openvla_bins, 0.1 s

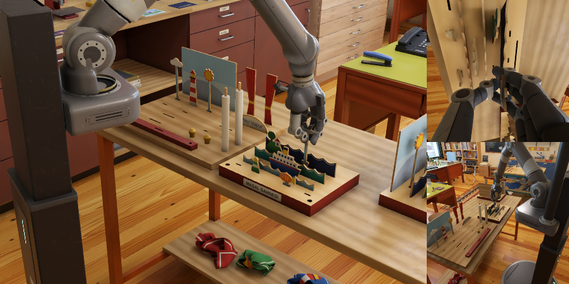R 269 -19 1769, 13 83 55, 70 -46 54, 0, tips 0 -8 174, 30 -3 174, 0 14 179, -30 -4 173. Base. Camera 917, 0 -90 -44

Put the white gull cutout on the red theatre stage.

128 129 129 128 128 128 0 128 128 128 128 128 128 128 128 128 128 128 128 128 128 128
